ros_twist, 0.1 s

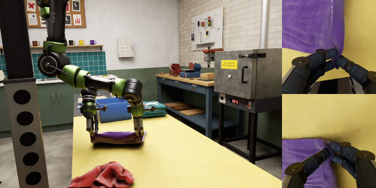R 343 -292 883, 12 6 -99, -57 -82 -12, 0, tips 0 -4 145, 12 8 147, -12 10 146. L 159 -161 883, 12 6 -99, -56 -82 -12, 0, tips 0 19 143, 12 5 144, -12 5 144. Base. Camera -122 -1122 1227, 49 85 -17, 86 -51 -4

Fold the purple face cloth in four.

right_twist: {linear: {x: 0.037, y: 0.057, z: 0.033}, angular: {x: -0.12, y: 0.10, z: -0.01}}
right_gripper: {position: 0.000}
right_thumb: {thumb_x: 0.000, thumb_y: 0.000, thumb_z: 0.000}
right_index: {index_x: 0.000, index_y: 0.000, index_z: 0.000}
right_middle: {middle_x: 0.000, middle_y: 0.000, middle_z: 0.000}
left_twist: {linear: {x: 0.049, y: 0.059, z: 0.023}, angular: {x: -0.13, y: 0.04, z: 0.01}}
left_gripper: {position: 0.000}
left_thumb: {thumb_x: 0.000, thumb_y: 0.000, thumb_z: 0.000}
left_index: {index_x: 0.000, index_y: 0.000, index_z: 0.000}
left_middle: {middle_x: 0.000, middle_y: 0.000, middle_z: 0.000}
cmd_vel: {linear: {x: 0.000, y: 0.000}, angular: {z: 0.00}}
